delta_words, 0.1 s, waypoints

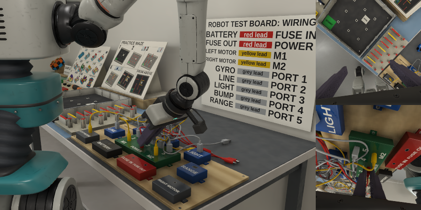R -41 308 789, -47 72 50, -73 0 -68, 10. L -353 33 1165, 0 100 0, 100 0 -4, 128. Base. Camera 364, 0 25 97, 100 0 0

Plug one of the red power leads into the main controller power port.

R up 2 near 1 ccw 1 close 10 L left 1 B500500500
